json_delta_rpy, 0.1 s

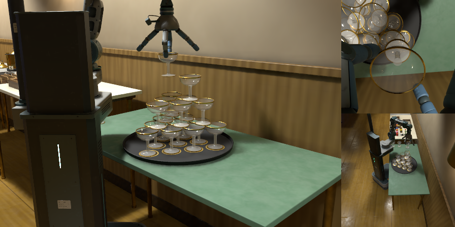R 253 -336 1081, 1 0 -100, 100 -8 1, 84, tips 0 -52 157, 126 0 136, 0 51 158, -126 0 136. Base. Camera -1318 -443 1227, 96 6 -26, 6 -100 -2

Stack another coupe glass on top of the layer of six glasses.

{"arm": {"position": {"x": -15.0, "y": -6.7, "z": 7.6}, "rotation": {"roll": 0.1, "pitch": 0.0, "yaw": -0.7}, "grip": 0.43}}
